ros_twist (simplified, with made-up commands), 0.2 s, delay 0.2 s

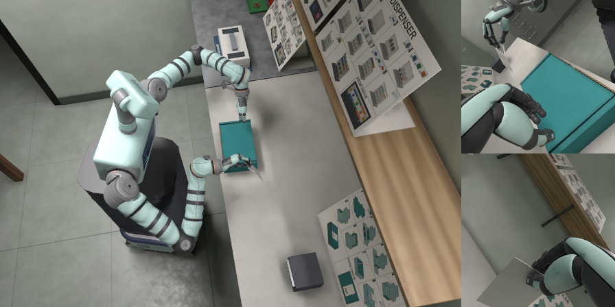R 528 -17 190, 72 13 -68, 60 35 72, 0, tips 13 36 103, 18 44 105, 3 48 104. L 468 255 128, -2 5 -100, -27 96 5, 19, tips 13 -24 105, 17 -56 106, 3 -55 105. Base. Camera 618 -709 1526, -11 48 -87, 99 14 -4

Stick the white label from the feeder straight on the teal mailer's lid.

right_twist: {linear: {x: -0.104, y: 0.194, z: -0.036}, angular: {x: 0.55, y: -0.29, z: -0.16}}
right_gripper: {position: 0.000}
right_thumb: {thumb_x: 0.000, thumb_y: 0.000, thumb_z: 0.000}
right_index: {index_x: 0.000, index_y: 0.000, index_z: 0.000}
right_middle: {middle_x: 0.000, middle_y: 0.000, middle_z: 0.000}
left_twist: {linear: {x: 0.000, y: 0.000, z: 0.000}, angular: {x: 0.00, y: 0.00, z: 0.00}}
left_gripper: {position: 0.020}
left_thumb: {thumb_x: 0.000, thumb_y: 0.000, thumb_z: 0.000}
left_index: {index_x: 0.000, index_y: 0.000, index_z: 0.000}
left_middle: {middle_x: 0.000, middle_y: 0.000, middle_z: 0.000}
cmd_vel: {linear: {x: 0.000, y: 0.000}, angular: {z: 0.00}}
